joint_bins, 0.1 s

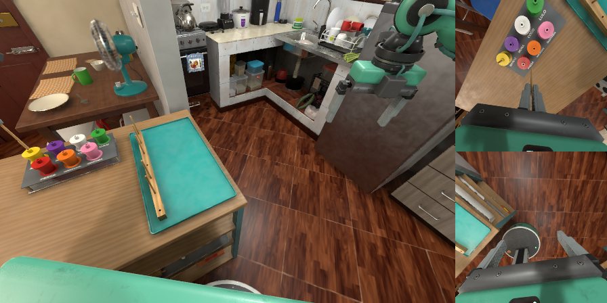R joints 114 51 -92 108 -70 101 -121, 522 -247 325, 0 0 -100, 0 -100 0, 110. L joints 95 85 -74 81 85 -116 -33, 452 701 280, -9 2 -100, -46 -89 2, 5. Torso joints 567. Base. Camera 134 12 578, 68 9 -72, 13 -99 0

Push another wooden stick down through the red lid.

128 128 128 128 128 128 128 255 124 128 127 125 127 133 125 0 128 128 128 128
